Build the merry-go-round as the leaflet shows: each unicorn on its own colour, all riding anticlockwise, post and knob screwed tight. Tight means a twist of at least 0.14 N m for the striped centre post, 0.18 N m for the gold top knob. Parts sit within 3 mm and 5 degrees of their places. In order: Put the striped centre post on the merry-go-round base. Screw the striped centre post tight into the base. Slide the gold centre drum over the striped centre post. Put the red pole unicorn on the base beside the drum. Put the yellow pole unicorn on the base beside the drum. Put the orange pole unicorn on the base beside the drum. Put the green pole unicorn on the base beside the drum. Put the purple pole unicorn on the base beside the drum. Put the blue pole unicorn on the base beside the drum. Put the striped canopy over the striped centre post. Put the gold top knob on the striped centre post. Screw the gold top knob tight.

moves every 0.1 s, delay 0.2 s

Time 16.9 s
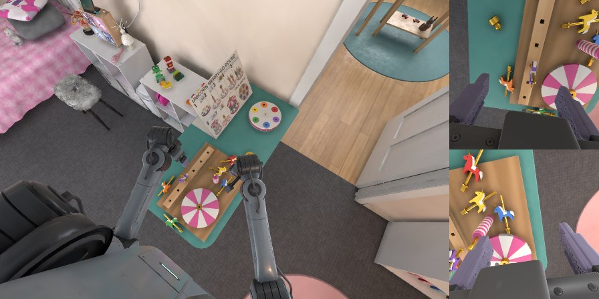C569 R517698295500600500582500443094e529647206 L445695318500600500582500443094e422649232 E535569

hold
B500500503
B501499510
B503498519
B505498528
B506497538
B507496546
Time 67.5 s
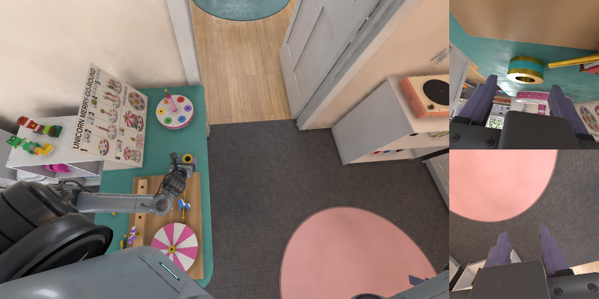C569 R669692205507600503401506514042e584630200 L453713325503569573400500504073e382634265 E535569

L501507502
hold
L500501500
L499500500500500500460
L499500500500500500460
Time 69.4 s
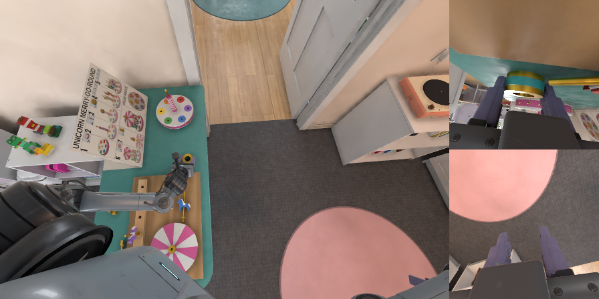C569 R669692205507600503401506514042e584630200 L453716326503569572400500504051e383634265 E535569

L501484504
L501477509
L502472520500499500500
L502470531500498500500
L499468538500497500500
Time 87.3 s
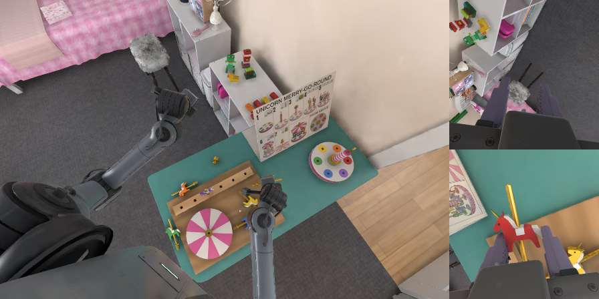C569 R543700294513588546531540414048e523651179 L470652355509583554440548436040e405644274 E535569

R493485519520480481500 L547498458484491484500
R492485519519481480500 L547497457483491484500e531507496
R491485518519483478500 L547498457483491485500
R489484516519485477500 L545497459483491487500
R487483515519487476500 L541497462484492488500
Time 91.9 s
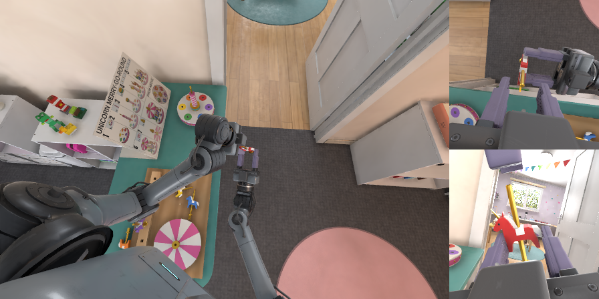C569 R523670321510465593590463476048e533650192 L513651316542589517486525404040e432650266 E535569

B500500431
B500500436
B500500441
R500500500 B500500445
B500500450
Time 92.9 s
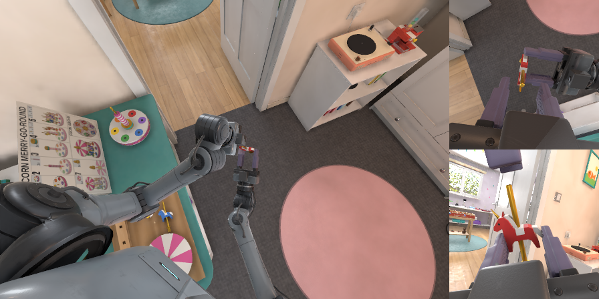C569 R523670321510465593590463476048e532650192 L513651316542589517486525404040e432650266 E535569

B500500488
hold
hold
hold
hold
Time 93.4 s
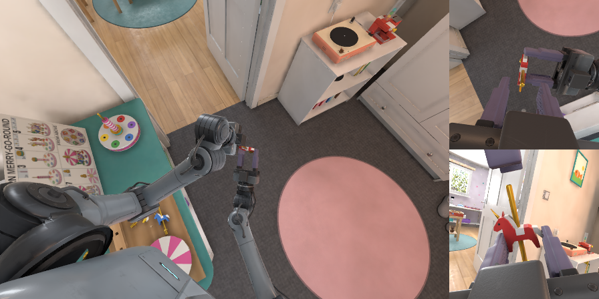C569 R523670321510465593590463476048e532650192 L513651316542589517486525404040e432650266 E535569

hold
L502504501
L505510502
L509518503
L511525504
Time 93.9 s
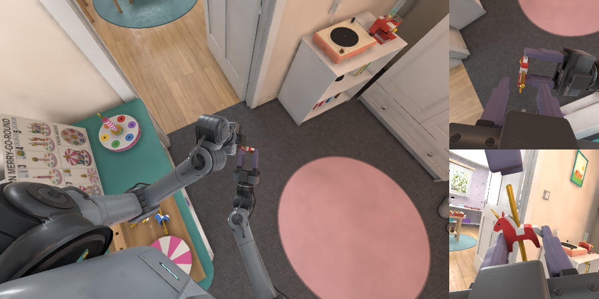C569 R523670321510465593590463476048e532650192 L514653316542589517486525404040e433650264 E535569

L513528505500500501500
L512526505
L509520504
L506513502
L503506501
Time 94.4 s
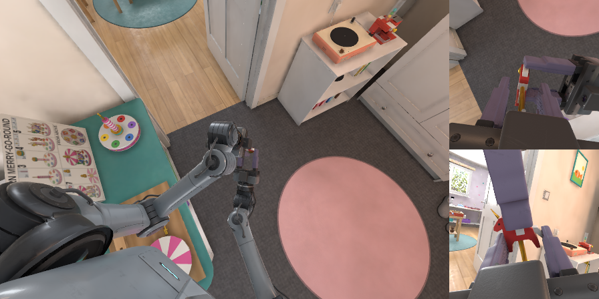C569 R523670321510465593590463476048e532650192 L521667319541590517485525404040e442650254 E535569

hold
hold
L500499500500500500460
hold
hold
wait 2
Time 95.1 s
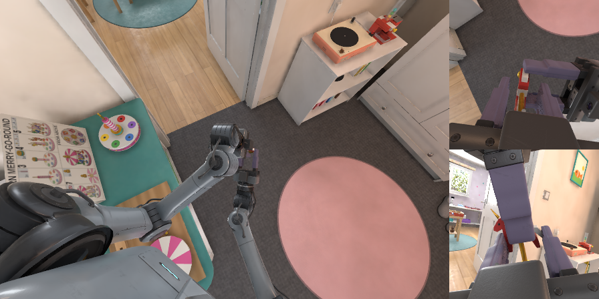C569 R523670321510465593590463476048e532650192 L521667319541590517485525404040e443650253 E535569

hold
hold
hold
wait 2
R500500501500500500518
hold
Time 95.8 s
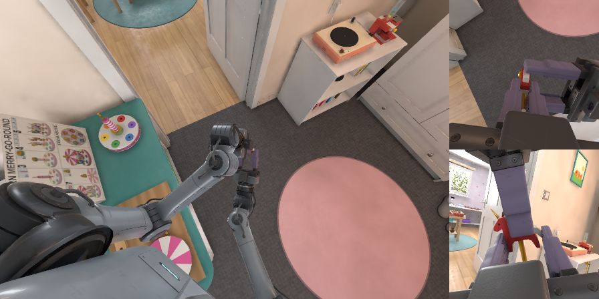C569 R523670321510465593590463476048e532650192 L521667319541590517485525404012e443650253 E535569

hold
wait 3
L500500501
hold
R500501497 L499497503
R499503492 L496491508
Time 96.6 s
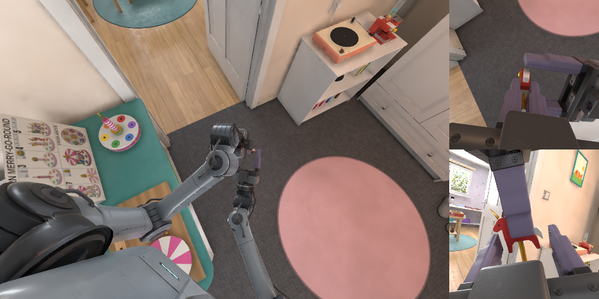C569 R523670321510465593590463476066e532650192 L521667319541590517485525404012e443650253 E535569

R498506485 L488488515500499501500
R497508477 L476489521501499503500
R497509476 L462495525502499505500e483500516
R497507482 L452503526502499506500e479501509
R499503490 L447509527503499506500e479501502
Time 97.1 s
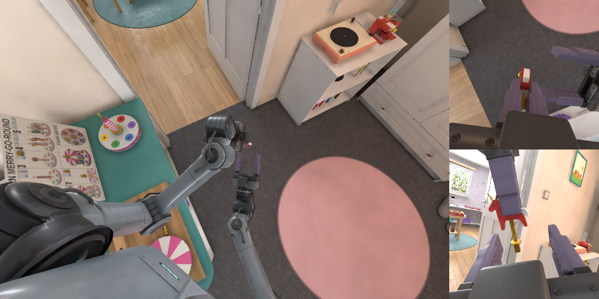C569 R522673313510465593590463476066e533651185 L513663327538591518486526404012e439650260 E535569

R500501496 L445511527503498507500e480501499
L445511526503498507500e482501499
L445511526503498507500e485500499
L445511526503498507500
L445510526503498508500
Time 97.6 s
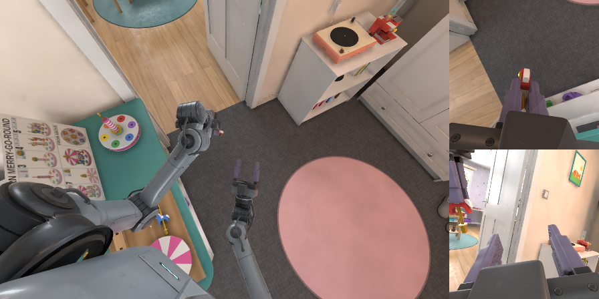C569 R521674309510465593590463476066e533651183 L481668342526594524485529405012e430651259 E535569

L445511526503498508500
L445510526503498507500
L445510526503499507500
L445510526503499507500
L445511525502498507500
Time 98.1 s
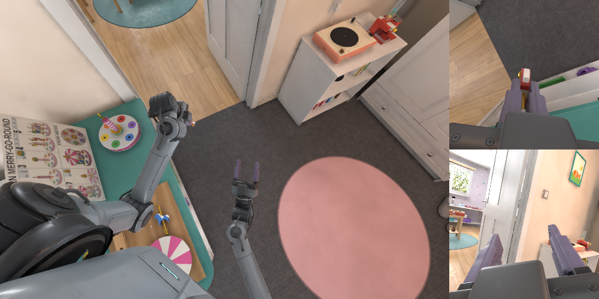C569 R521674309510465593590463476066e533651183 L450674356512595529483531406012e429651260 E535569

L445511523501497506500
L444510521499497504500
L444510517495496502500
L443510514493495501500e487493530
L442510512492495501500
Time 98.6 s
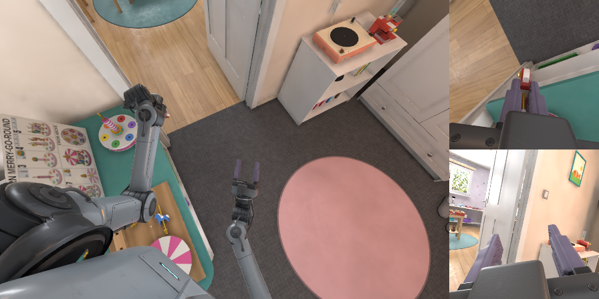C569 R521674309510465593590463476066e533651183 L423680367503596529485529406012e430649268 E535569

L443511511491495500500
L443511511491494500500
L443510511492494500500
L442510511492495501500
L445510511492495501500
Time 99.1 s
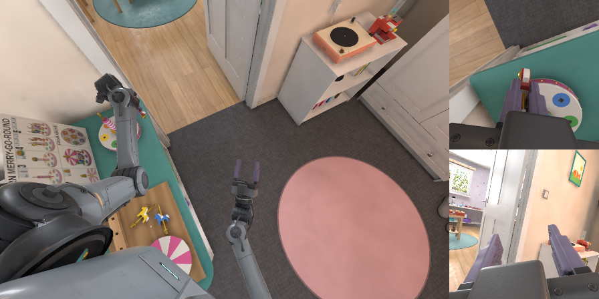C569 R521674309510465593590463476066e533651183 L391686373501599513495513401012e420642286 E535569

L449510510493495501500
L459509507495497501500
L473507503497498501500
L487505501
L496502500
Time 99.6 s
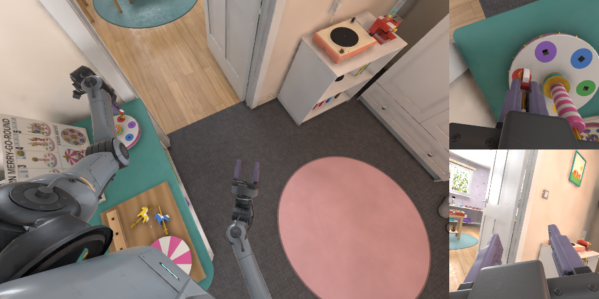C569 R521674309510465593590463476066e533651183 L363691378500600500503500400012e408630301 E535569

hold
hold
hold
L500501500
L500501501500501500500
L500502501
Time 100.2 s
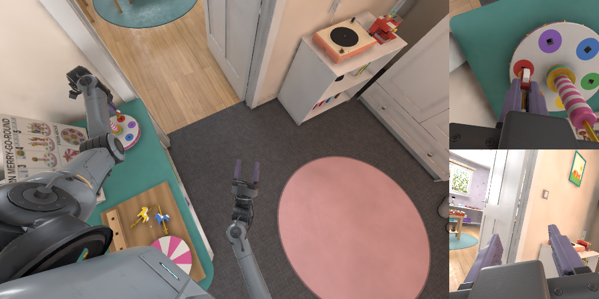C569 R521674309510465593590463476066e533651183 L362692378500600500503500400012e407630301 E535569

L500503501
L500505500
L500505500
L500505500
L500505500
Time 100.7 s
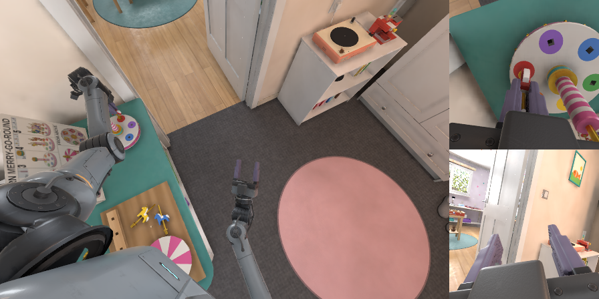C569 R521674309510465593590463476066e533651183 L362694378500600500502500400012e407629302 E535569

L500505500
L500505500
L500504500
L500504500
L500505500
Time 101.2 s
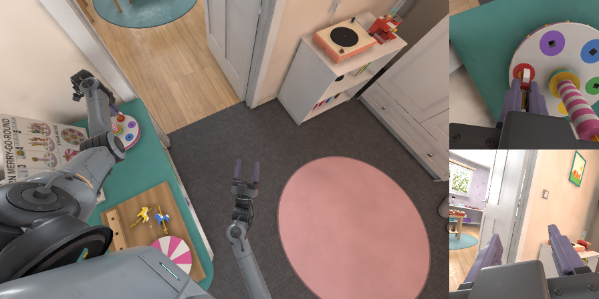C569 R521674309510465593590463476066e533651183 L362697378500600500502500400012e407629302 E535569

L500506500
L500500500
hold
hold
hold
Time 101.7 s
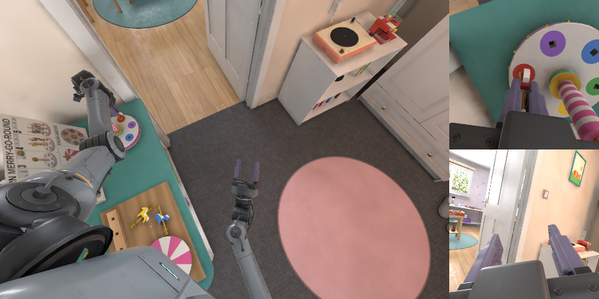C569 R521674309510465593590463476066e533651183 L362697378500600500502500400012e407629302 E535569

hold
hold
L500500500500500500518
hold
hold
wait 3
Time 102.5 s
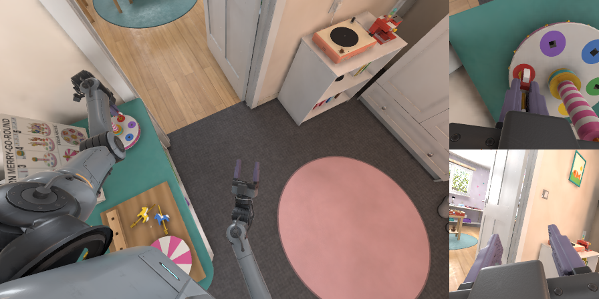C569 R521674309510465593590463476066e533651183 L362697378500600500502500400030e407629302 E535569

L499499500
L500492500
L500481500
L500465500
L500451501501500501500
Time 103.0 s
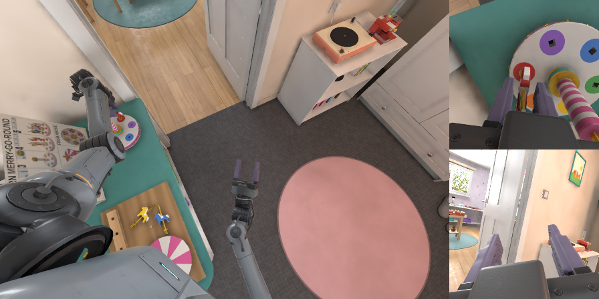C569 R521674309510465593590463476066e533651183 L362693378500600500502500400030e407630301 E535569

L505444505506500502500
L511444510511500503500
L521448516516500505500
L528450522521500507500
L532453524523500508500
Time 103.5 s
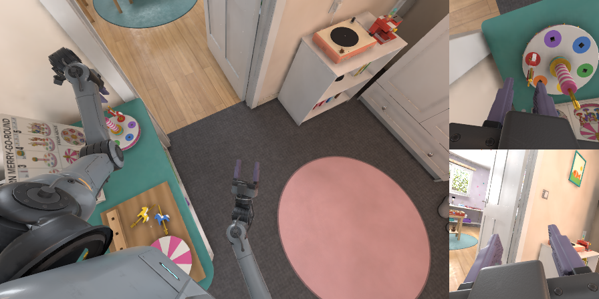C569 R521674309510465593590463476066e533651183 L367664383494599516502516401030e407634296 E535569

L531455523523500507500
L524464518518500505500
L516476513512500503500
L508488507506500502500
hold
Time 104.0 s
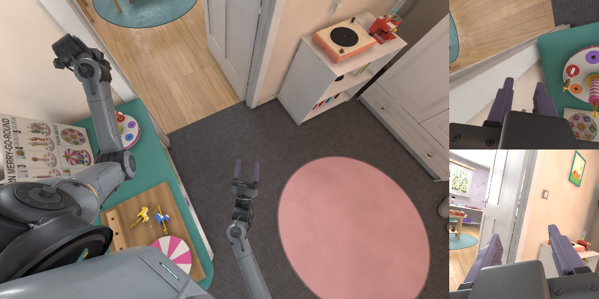C569 R521674309510465593590463476066e533651183 L381643393483585550498550413030e415638292 E535569

hold
hold
hold
B500500505
B500500513
B500500524
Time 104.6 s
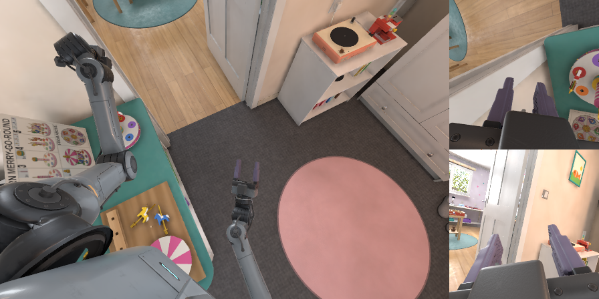C569 R521674309510465593590463476066e533651183 L382643394483585550498551414030e415639292 E535569

B500500534
B500500543
B500500551
B500500559
B500500565
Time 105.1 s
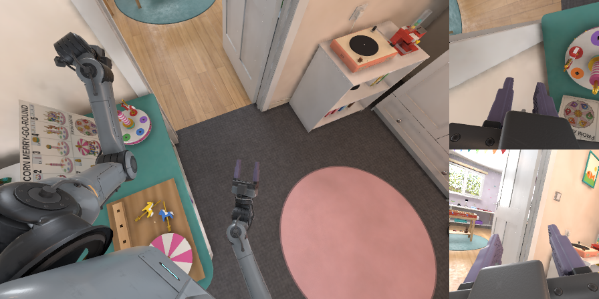C569 R521674309510465593590463476066e532651183 L382643394483585550498551414030e415639292 E535569

B500500570
B500500574
B500500578
B500500579
B500500579
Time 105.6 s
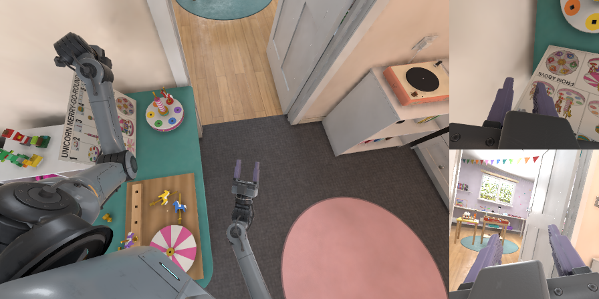C569 R521674309510465593590463476066e533651185 L382642394483585550498551414030e413639290 E535569

B500500577
B500500574
B500500570
B500500565
B500500558
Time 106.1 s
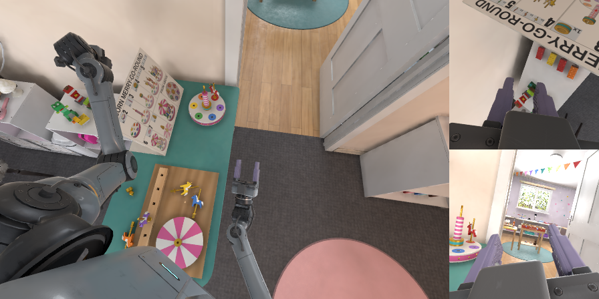C569 R521674309511465593590463476066e532651183 L382642394483585550498551414030e415639292 E535569

B500500551
B500500543
B500500533
B500500523
B500500513
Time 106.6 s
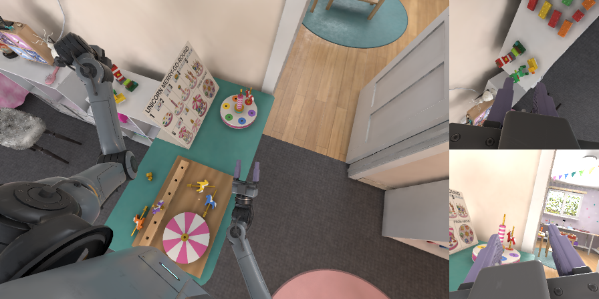C569 R521674309511465593590463476066e532651183 L382642394483585550498551414030e415639292 E535569

hold
hold
L505501494500500500540 B500500500
L511503487500501501500
L520506476
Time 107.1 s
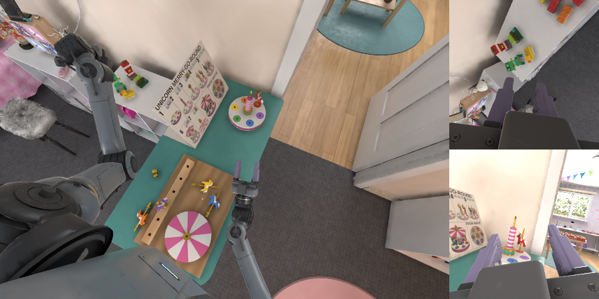C569 R521674309510465593590463476066e533651183 L382642393483585550498551414030e415639291 E535569

L528508467500501501500
L532510461500502502500
L534510459501502502500
L535510458500502502500e474504455
L535510458500502502500e464497459
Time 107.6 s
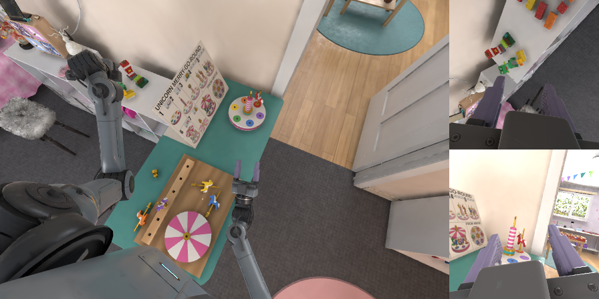C569 R521674309510465593590463476066e533651183 L397647375481584552493551414070e410646271 E535569

L535509459500502502500e457490464
L535510458500502502500
L535511459499502502500
L535514459498502501500
L534520460495501500500
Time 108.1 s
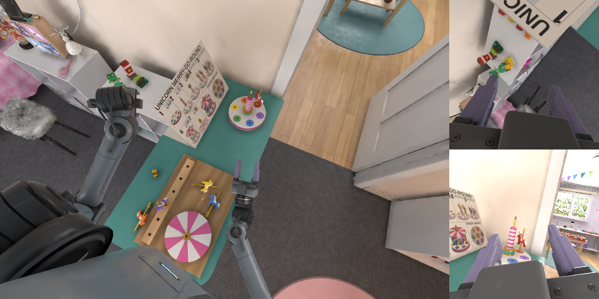C569 R521674309510465593590463476066e533651183 L415652354479582553489551415070e385638254 E535569

L532527460492500500500
L531531461490500499500
L530533462488500498500e503502507
L531533462488500498500e510508506
L530533462488500499500e513512502
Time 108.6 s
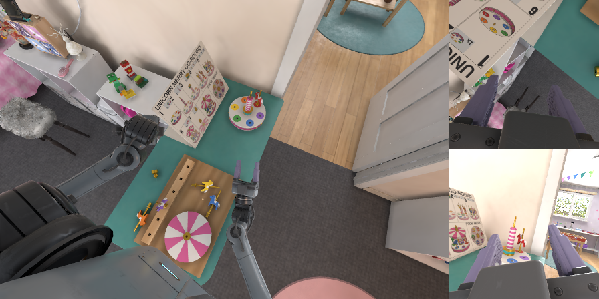C569 R521674309510465593590463476066e533651183 L434667330480589540488538408070e373628259 E535569

L530533462488500499500e517515497
L530533462489500499500
L530532462489500498500
L530532463488500498500
L529530464489499498500
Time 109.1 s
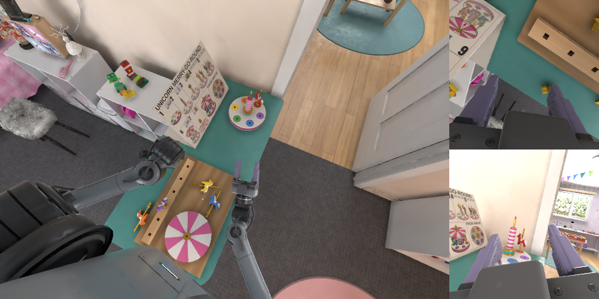C569 R521674309510465593590463476066e532651183 L451685310481596520489519402070e382635258 E535569

L526527467490499498500
L519521475493500499500
L512513484496500499500
L505506493498500500500
L501501498499500500500
